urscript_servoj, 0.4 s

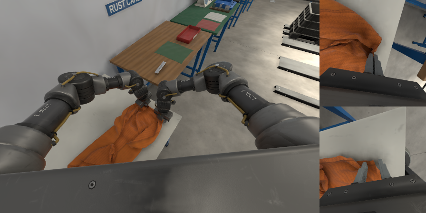R joints 73 5 -113 85 -64 -15 29, 450 -57 25, 0 0 -100, -63 -78 0, 32. L joints 72 7 -103 69 -60 -20 17, 576 53 47, 21 -8 -98, 72 -66 21, 2. Torso joints 851. Base. Head -5 58. Camera 119 -6 733, 53 -5 -85, -9 -100 0
servoj([1.2718, 0.0920, -1.9677, 1.4868, -1.1232, -0.2631, 0.5020]) # right
rq_move(181) # right
servoj([1.2489, 0.1191, -1.7906, 1.2126, -1.0413, -0.3557, 0.3046]) # left
rq_move(251) # left
set_torso([0.851])
set_base([0.000, 0.000, 0.0000])
set_head([-0.0876, 1.0126])

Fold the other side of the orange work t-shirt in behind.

servoj([1.2551, 0.0872, -1.9756, 1.4618, -1.1075, -0.2684, 0.4830]) # right
servoj([1.2491, 0.1182, -1.7907, 1.2110, -1.0426, -0.3546, 0.3045]) # left
rq_move(252) # left
